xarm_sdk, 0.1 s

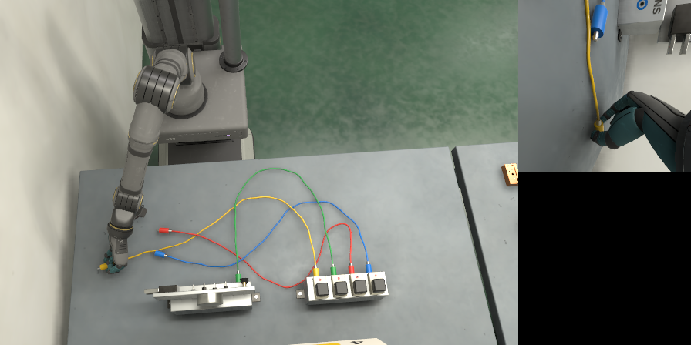R 542 -212 11, 20 -67 -72, 96 28 0, 7, tips 13 24 104, 13 52 105, 6 36 62. Base. Camera 814 174 1282, -37 3 -93, 7 100 0
arm.set_servo_cartesian([542.4, -212.5, 10.9, -179.9, 43.9, 106.4])
arm.set_gripper_position(78)
arm.move_thumb(12.6, 23.9, 104.2)
arm.move_index(13.0, 51.8, 105.3)
arm.move_middle(5.5, 36.1, 62.3)
base.move(0.0, 0.0, 0.0)

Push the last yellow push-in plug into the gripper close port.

arm.set_servo_cartesian([542.2, -212.7, 10.4, -179.9, 43.9, 106.5])
arm.set_gripper_position(27)
arm.move_thumb(12.6, 26.9, 104.2)
arm.move_index(13.0, 46.8, 105.4)
arm.move_middle(5.5, 36.2, 62.4)
base.move(0.1, -0.2, 0.0)
